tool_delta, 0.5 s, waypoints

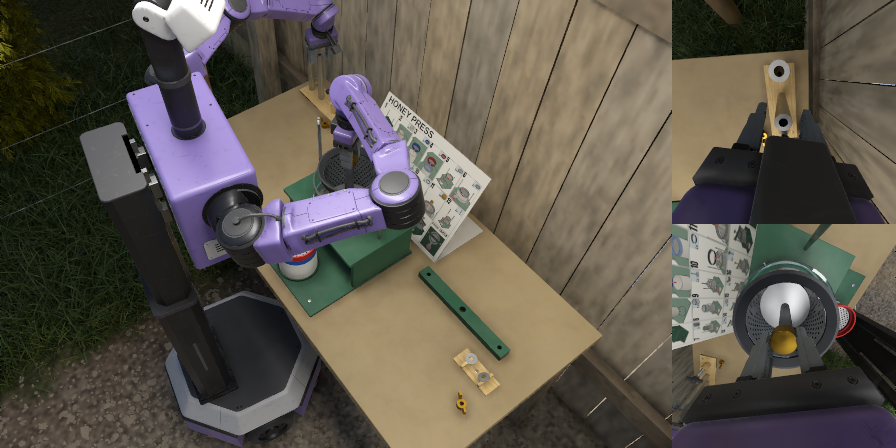R 22 1062 989, 0 100 0, -42 0 -91, 35. L -70 1209 1580, -9 97 23, 94 0 35, 48. Base. Camera 1394, -1 80 59, 100 1 0

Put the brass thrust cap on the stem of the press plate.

R499501512502500500490 L499500501500500500500
